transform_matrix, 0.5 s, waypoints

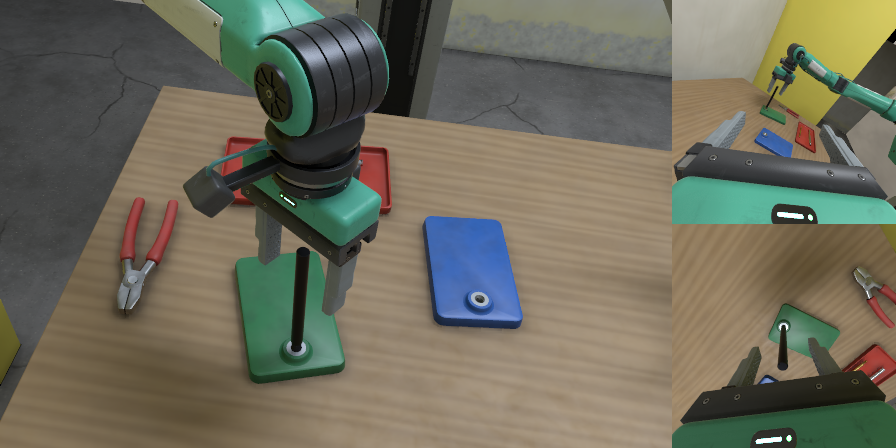R 753 -174 137, 2 -2 -100, -67 -74 0, 70. L 655 271 239, 19 -98 -7, -93 -20 32, 110. Camera 1148 -179 613, -69 5 -72, -1 100 8
right matrix: 0.744 -0.668 0.019 0.753 -0.668 -0.744 -0.020 -0.174 0.027 0.002 -1.000 0.137; gripper: 0.070
left matrix: 0.326 -0.927 0.185 0.655 -0.005 -0.198 -0.980 0.271 0.945 0.318 -0.069 0.239; gripper: 0.110

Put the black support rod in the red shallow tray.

right matrix: 0.582 -0.731 0.356 0.751 -0.609 -0.682 -0.405 -0.170 0.538 0.019 -0.843 0.129
left matrix: 0.325 -0.927 0.185 0.655 -0.006 -0.198 -0.980 0.271 0.946 0.317 -0.070 0.239
